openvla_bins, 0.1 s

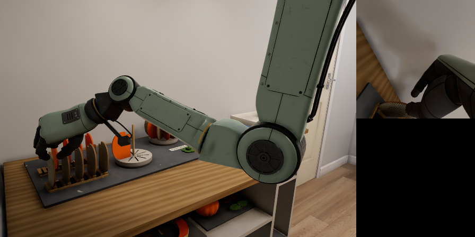R -324 94 641, -49 62 61, -80 -4 -61, 4, tips 20 39 149, 21 73 150, 8 52 90, -13 48 80. Base. Camera 386, 2 -97 -24

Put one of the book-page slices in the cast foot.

127 130 130 128 128 128 10 128 128 128 128 128 128 128 128 128 128 128 128 128 128 128
